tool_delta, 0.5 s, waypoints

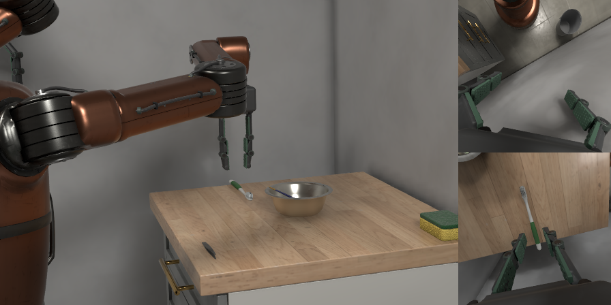R 3 404 1823, -1 100 0, -97 -1 -25, 41. L -592 205 1885, 0 100 0, -86 0 51, 138. Camera 480, -1 21 98, 100 4 0

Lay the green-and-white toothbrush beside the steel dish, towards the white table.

R499497550501500500494 L500500500
